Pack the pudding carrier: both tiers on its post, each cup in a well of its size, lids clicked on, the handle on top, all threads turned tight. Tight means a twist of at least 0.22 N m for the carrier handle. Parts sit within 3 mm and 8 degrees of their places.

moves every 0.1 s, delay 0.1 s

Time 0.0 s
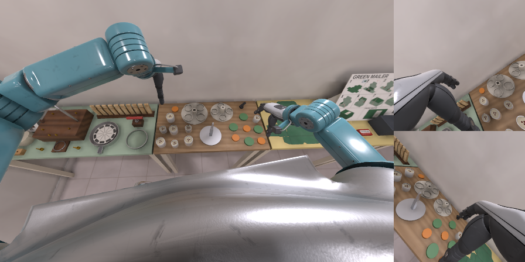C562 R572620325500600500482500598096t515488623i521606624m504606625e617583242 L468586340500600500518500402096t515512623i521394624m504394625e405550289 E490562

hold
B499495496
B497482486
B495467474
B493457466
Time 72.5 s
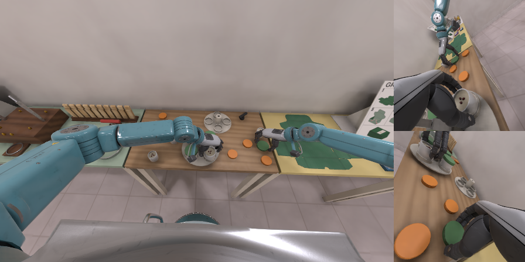C553 R585644336500600500432500573054t515509625i521578626m504579626e625558264 L516633320500600500406500465064t515493624i521414625m504414625e423576296 E502553

Lt500499500
R500496500500501500500t504545486i499470492m501482495 L500496500
R499488499500503500500 L500487500499499499500
R493485498500506499500 L498478503500497499500
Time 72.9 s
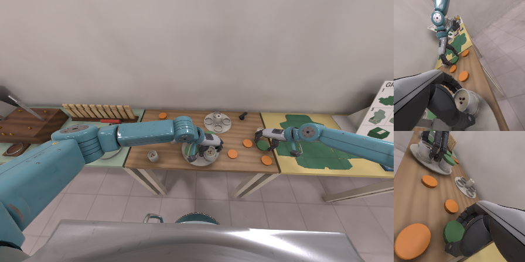C553 R585643336500600500432500573051t515513625i521578625m503578625e625557263 L516632320500600500406500465063t515492624i521414625m504414625e423575296 E502553

R483487495499511499500 L495473509500493500500
R474490494499514500500 L491472515500490501500
R468491493500516501500 L481477525500487500500
R465491492500517501500 L471482533500485500500
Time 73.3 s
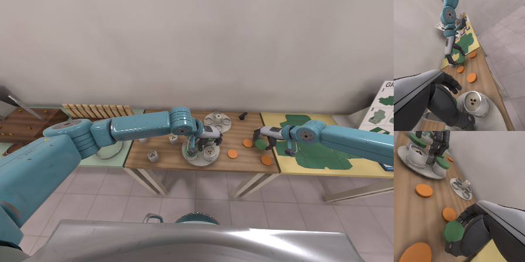C553 R579638334501600500443501582050t515513625i521578625m504578625e626553263 L514622324500600500410500457063t515492624i521414625m504414625e421571297 E502553

R464489493500518500500 L462484531500484500500
R464489493501519500500 L456484526500484500500e470486494
R464490493501520500500 L452485519500484500500
R464490492500520500500 L450484515500484501500
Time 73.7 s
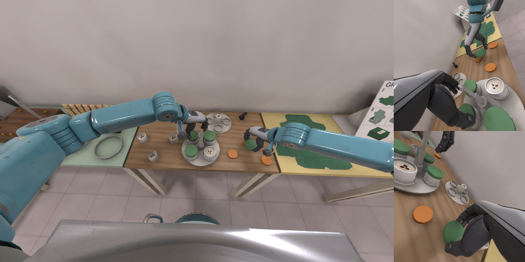C553 R563633331500600500466500594050t515513625i521578625m504578625e624559264 L498614336501600500422500437063t515492624i521414625m504414625e411567296 E502553

R463489492500519500500 L449484512500484501500
R463489492500519500500e474517524 L450486511500484501500
R464490492500519500500e470517525 L454498509500484500500
R464490492500518500500t503545485e465518525 L461509508500486500500
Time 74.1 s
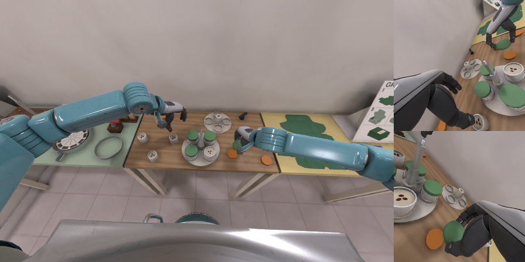C553 R548629328500600500494500600050t515513625i521578625m504578625e615567272 L477608342500600500439500420063t515492624i521414625m504414625e397562289 E502553

R464490492500518500500e460518524 L477514505500490501500
R464491491500519500500e455517523 L492512502500494501500
R464491491500519499500 L499509501500497500500
R464491492500518499500 L499507500500498500500
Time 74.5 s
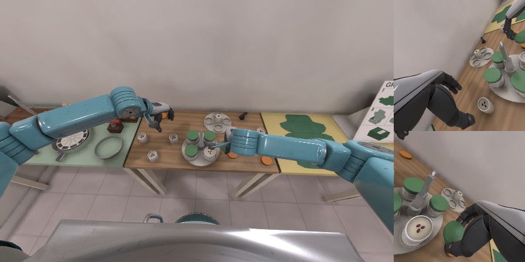C553 R532624324499600500522500598050t515513624i521578625m504578625e599575282 L466612344500600500453500412063t515492624i521414625m504414625e392563285 E502553

R469494493500515500500 L499505500
R477499494500512500500
R484503496500510500500
R488505498500509499500
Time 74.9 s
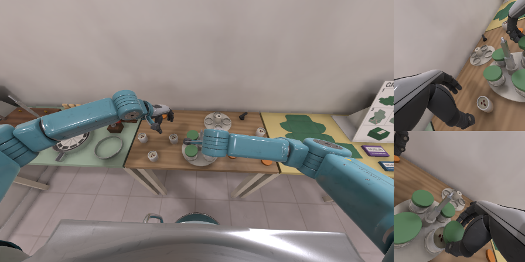C553 R518622321500600500546500589050t515513624i521578625m504578625e578581287 L465614344500600500454500411063t515492624i521414625m504414625e392564284 E502553

R493506499500506499500
R497506499500503500500
R500505499500502500500 L501500500
hold
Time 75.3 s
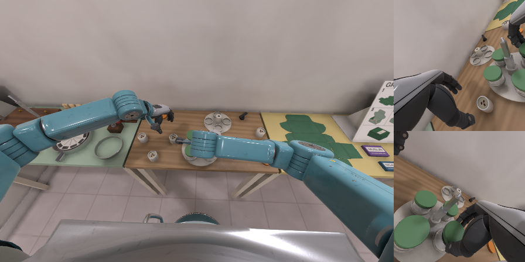C553 R515624320500600500552500585050t515513624i521578625m504578625e574583287 L466614344500600500454500411063t515492624i521414625m504414625e392564284 E502553

hold
R500500501
hold
hold
R500503500501500501500
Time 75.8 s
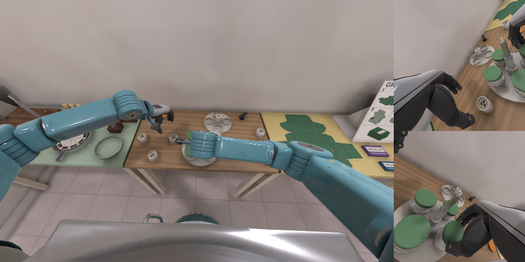C553 R516625320500600500553499585050t515513624i521578625m504578625e574583287 L466614344500600500454500411063t515492624i521414625m504414625e392564284 E502553

R500506500502500501500
R500507500e501500500
R500506500
R500506500
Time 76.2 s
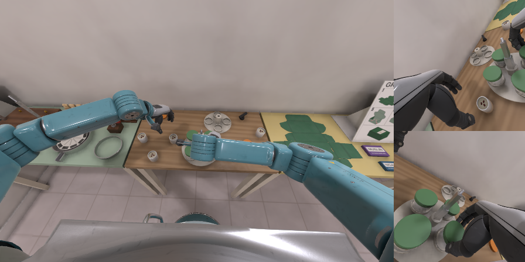C553 R515627320500600502553498585050t515513624i521578625m504578625e574584286 L466614344500600500454500411063t515492624i521414625m504414625e392564284 E502553

R500506500
R500505500
R500503500
hold
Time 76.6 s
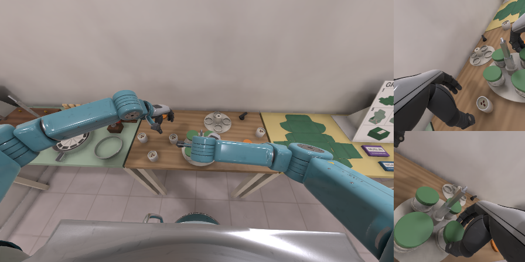C553 R516629320500600502553498585050t515513624i521578625m504578625e574584286 L466614344500600500454500411063t515492624i521414625m504414625e392564284 E502553

R500502500
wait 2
R500501500t501524496i500485497m501490498
R500500500t501500500i500499500m500499500
Rt500499500i500501500m500501500
R500499500t500499500i500502500m500502500
R500495500t500499500i500502500m500502500
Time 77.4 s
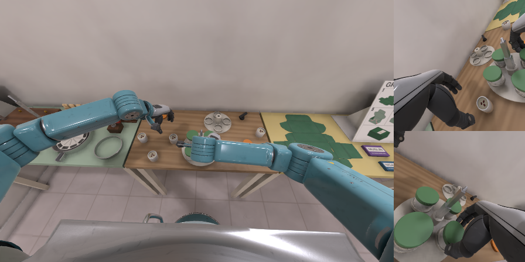C553 R516629320500600502553498585055t515509624i521580625m504579626e574584286 L466614344500600500454500411063t515492624i521414625m504414625e392564284 E502553

R500490500499500500500t500499500i500503500m500503500
R499491500498500500500t500494500i500508500m500508500
R499494500498499500500t500496500
Rt501498500i500504500m500503500
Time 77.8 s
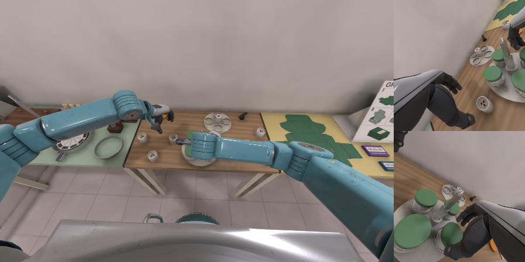C553 R515626320499600500553500585064t514506624i521585626m504585626e574583287 L466614344500600500454500411063t515492624i521414625m504414625e392564284 E502553

Rt501501500i500499500
Rt500502500
Rt500502500i500499500
Rt500503500i500498500m500497500
Rt500508500i500492500m500491500
Rt500512500i500488500m500488500
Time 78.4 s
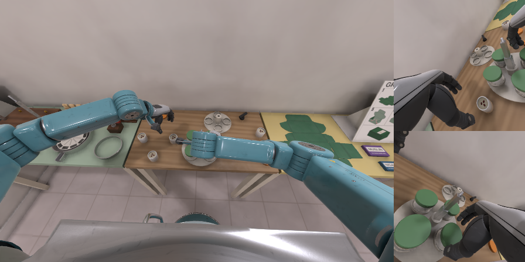C553 R515626320500600500552500585062t515508624i521585625m504585626e574583287 L466614344500600500454500411063t515492624i521414625m504414625e392564284 E502553

Rt500511500i500488500m500488500
Rt500510500i500495500m500494500
Rt500503500i500495500m500496500
Rt500503500
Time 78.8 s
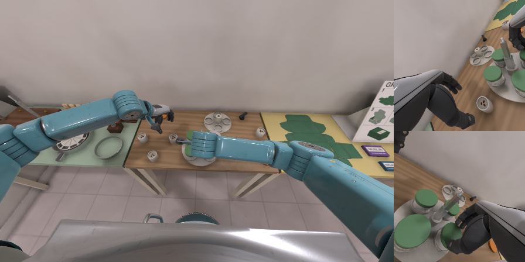C553 R515626320500600500552500585037t515521625i521573626m504572626e574583287 L466614344500600500454500411063t515492624i521414625m504414625e392564284 E502553

Rm500497499
Rt501509498i500493498m500496498
R500503500t500501500i500500499m501500500
R500506499500499499500i500501500
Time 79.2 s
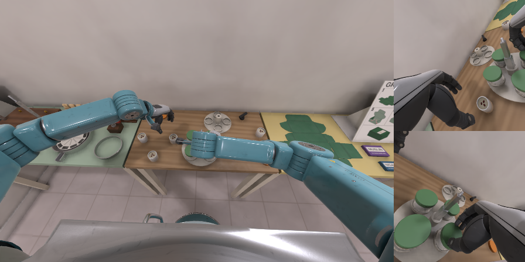C553 R515626320499600500552500585028t516525624i521568625m504569624e574583287 L466614344500600500454500411063t515492624i521414625m504414625e392564284 E502553

R499508499m500502501
R499509498i500502501
R499512498m500502501
R500514498t500496501
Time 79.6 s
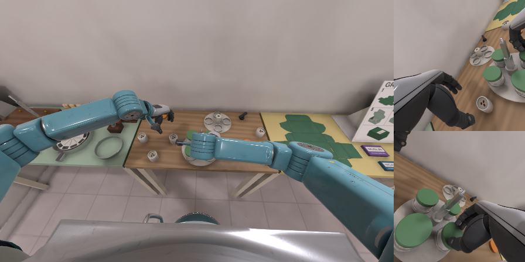C553 R515627321500600501552499585029t515525624i521569625m504570625e574584287 L466614344500600500454500411063t515492624i521414625m504414625e392564285 E502553

R500514498499500500500i500502501m500502501
Rt500495501
Rt500494501i500503501
Ri501503501
R500512498t501491501i501506501m500505501
R501506499t501484501i501513500m500512501
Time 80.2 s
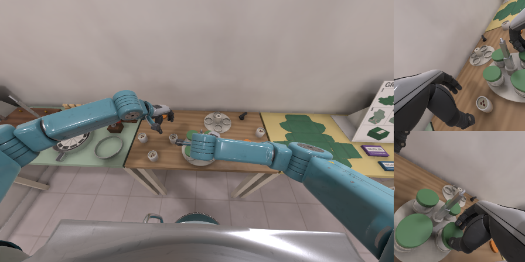C553 R515627321499600501552499585029t515525624i521569625m504570625e574584287 L466614344500600500454500411063t515492624i521414625m504414625e392564285 E502553

R501498500t501482501i501514500m500513501e501496503
R502490503499498499500t501482500i501514500m501512500
R503484509500496500500t500498500i500504500m501505500
R507489523500493500500t500505500i500497500m500498500
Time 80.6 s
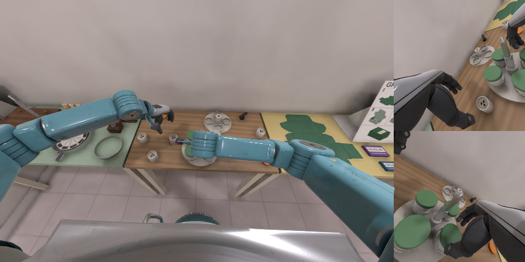C553 R516623322500600500550500587061t516508624i522584625m505584625e575581288 L466614344500600500454500411063t515492624i521414625m504414625e392564284 E502553

R511496539500490500500t499507500i499495500m500495500
R514501548500488500500
R515502550500488500500e515482507
R515502551500488500500t500501500i500499500e511482507
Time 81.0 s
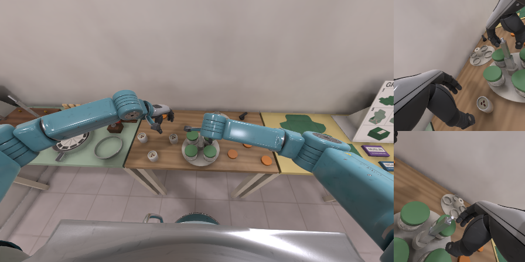C553 R520623338501600500537500593050t515514624i521579625m505579625e580577290 L466614344500600500454500411063t515492624i521414625m504414625e392564284 E502553

R515502551500487501500e508485506
R515502551501487501500e504488506
R515503551501488500500e498489506
R514502549501488500500e493490507
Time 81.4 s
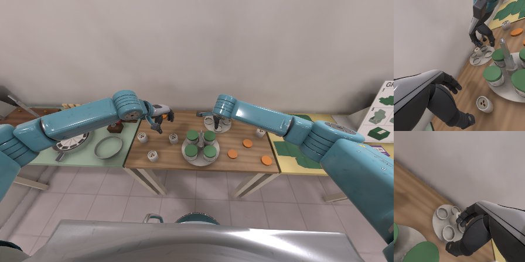C553 R528624362501600499517501598049t515515624i521578625m505579625e582569294 L466614344500600500454500411063t515492624i521414625m504414625e392564284 E502553

R512502543501489501500e490491507
R508504528501493501500
R504504514501496500500
R502505506501498500500
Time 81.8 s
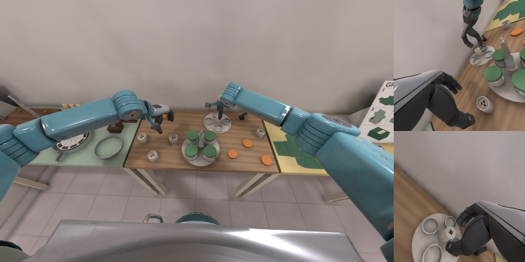C553 R531625375500600500506500600049t515515624i521578625m505579625e578566296 L466614344500600500454500411063t515492624i521414625m504414625e392564284 E502553

R501504504501498500500
R500503503
R500502502
hold
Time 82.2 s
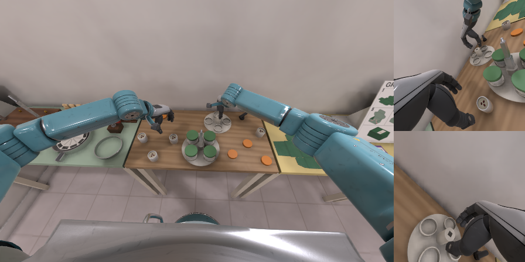C553 R532626376501600500504500600049t515515624i521578625m505579625e578567296 L466614344500600500454500411063t515492624i521414625m504414625e392564284 E502553

hold
hold
R499506500499500501500
R499513500
R499517499
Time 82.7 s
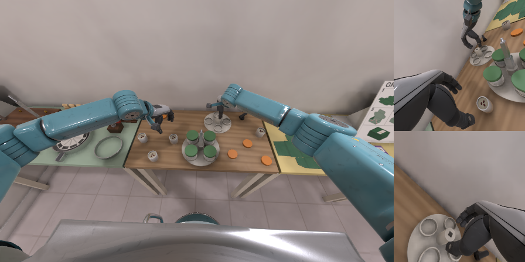C553 R532628376500600500504500600049t515515624i521578625m505579625e577567296 L466614344500600500454500411063t515492624i521414625m504414625e392564284 E502553

R500517499
R501513500
R500508500
R500505500
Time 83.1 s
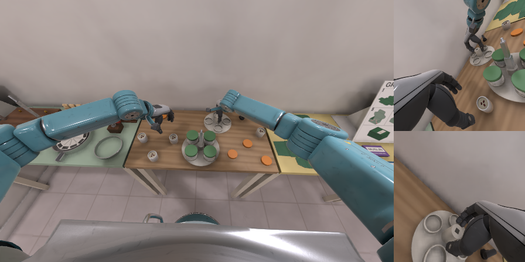C553 R531634376500600499504501600049t515515624i521578625m505579625e575570295 L466614344500600500454500411063t515492624i521414625m504414625e392564284 E502553

hold
hold
hold
Rt500505500i500494500m500494500
Rt500511500i500489500m500489500 Lt500490500i500506500m500503500
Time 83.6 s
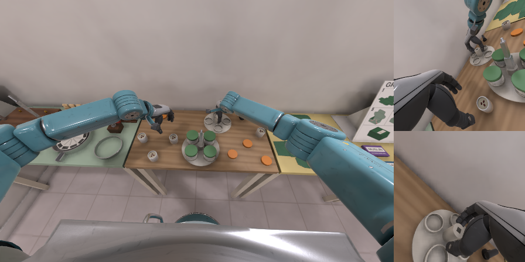C553 R531635376500600499504501600049t515515624i521578625m505579625e574570295 L466614344500600500454500411063t515492624i521414625m504414625e392564284 E502553

Rt500512500i500488500m500488500 Lt500498500i500502500m500502500
Rt500511500i500489500m500489500 Lt500494500i500504500m500503500
Rt500504500i500498500m500495500 Lt500502500i500501500
Rt501506498i500495498m500498499
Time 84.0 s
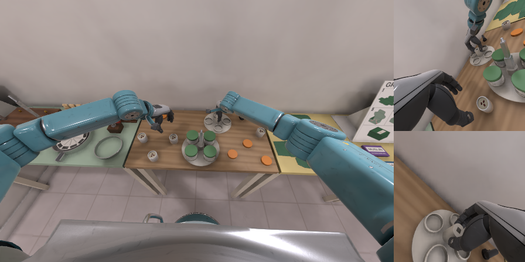C553 R531635376500600500504500600027t515525625i521567626m505566626e574570295 L466614344500600500454500411055t515487624i521418626m504417625e392564284 E502553

Rt502523493i499485495m500494497
Rt504536485i499475491m500489495
R500494500t505540481i499472489m500487494 L503504499
R500485500t505541481i499471488m500486494 L508512499500502500500
R500471500 L511522499500503500500
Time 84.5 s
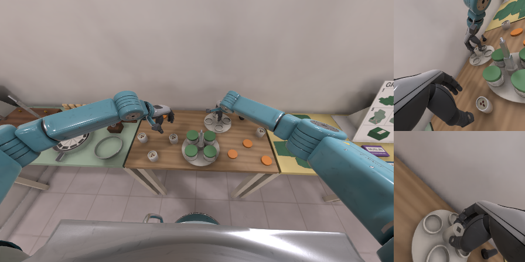C553 R531634376500600499504501600022t514529624i526566625m504565625e575570295 L467615344500600500454500411056t515489624i521418626m504417625e392564284 E502553

R500458500t507536483e513481506 L511532499500504500500
R498450498t507535485i500474490m502488495e514477506 L509531499500504500500
R494449492t505533486i503475491m502490496e513478505 L504521500500503500500i500499500
R490451483t502531488i503477492m502492497 L501512500
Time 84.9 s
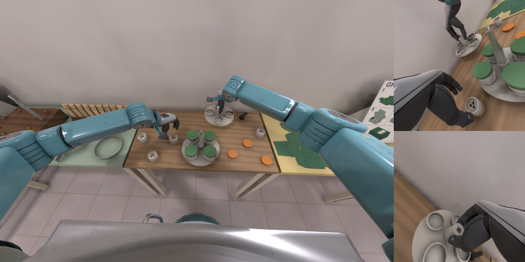C553 R530613374500600500504500600023t517528624i520567625m503563624e581561297 L471628344500600499449499414056t515489624i521418626m504417625e397570285 E502553

R486455475t501529489i500478492 L499508500500501500500
R481462467t501527490i497479493m501493498 L500505500
R477471461t501526491i497480493 L500503500
R475475458t502525491
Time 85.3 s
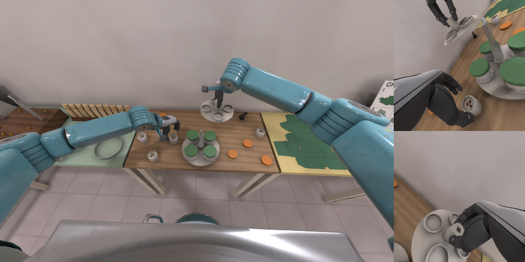C553 R524598363500600500504500600023t515528624i522567626m504565625e584557298 L471630344500600499448499415056t515489624i521417626m504417625e397571285 E502553

R475477457t502524492i499480494e495492503
R474478457i499481494e492491505
R474478457
R475485459
